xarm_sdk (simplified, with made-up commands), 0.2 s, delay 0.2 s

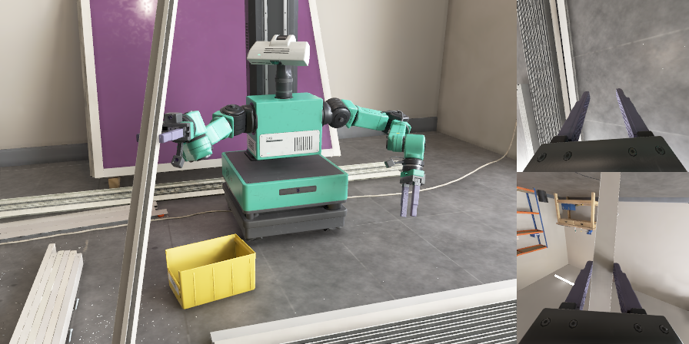R 729 -497 556, 89 -44 11, 44 90 1, 38. L 457 295 177, 39 -26 -88, -91 0 -41, 50. Camera 1699 -516 791, -92 23 -31, 25 97 -2
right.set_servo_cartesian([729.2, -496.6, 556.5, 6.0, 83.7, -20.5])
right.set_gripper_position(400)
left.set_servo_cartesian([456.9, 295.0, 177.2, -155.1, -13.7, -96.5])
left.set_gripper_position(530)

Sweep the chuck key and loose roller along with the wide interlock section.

right.set_servo_cartesian([729.4, -496.1, 554.5, 8.8, 84.3, -17.6])
right.set_gripper_position(312)
left.set_servo_cartesian([456.6, 294.9, 177.4, -155.0, -13.8, -96.5])
